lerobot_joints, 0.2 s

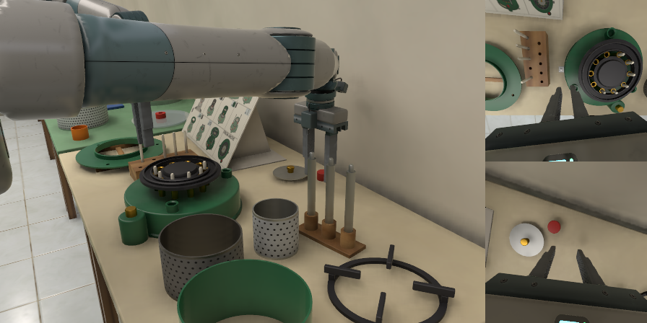R joints 83 3 -96 42 -90 80 -140, 776 -42 846, 0 0 -100, 0 -100 0, 54. L joints 100 49 -106 131 89 -79 81, 458 221 941, 0 -1 -100, 0 -100 1, 22. Torso joints 709. Base. Camera 58 -743 1274, 54 76 -37, 81 -59 -5
{"right_j1.pos": 82.6, "right_j2.pos": 3.0, "right_j3.pos": -95.9, "right_j4.pos": 42.1, "right_j5.pos": -90.5, "right_j6.pos": 80.4, "right_j7.pos": -140.4, "right_grip.pos": 42, "left_j1.pos": 99.8, "left_j2.pos": 49.2, "left_j3.pos": -106.4, "left_j4.pos": 131.5, "left_j5.pos": 88.7, "left_j6.pos": -78.7, "left_j7.pos": 81.5, "left_grip.pos": 17, "t1.pos": 708.6, "forward.pos": 0.0, "left.pos": 0.0, "turn_left.pos": 0.0}

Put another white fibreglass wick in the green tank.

{"right_j1.pos": 82.6, "right_j2.pos": 2.9, "right_j3.pos": -95.9, "right_j4.pos": 42.0, "right_j5.pos": -90.5, "right_j6.pos": 80.4, "right_j7.pos": -140.5, "right_grip.pos": 42, "left_j1.pos": 101.5, "left_j2.pos": 57.4, "left_j3.pos": -108.3, "left_j4.pos": 127.8, "left_j5.pos": 89.5, "left_j6.pos": -79.5, "left_j7.pos": 69.3, "left_grip.pos": 17, "t1.pos": 708.3, "forward.pos": -0.2, "left.pos": 0.1, "turn_left.pos": 0.0}
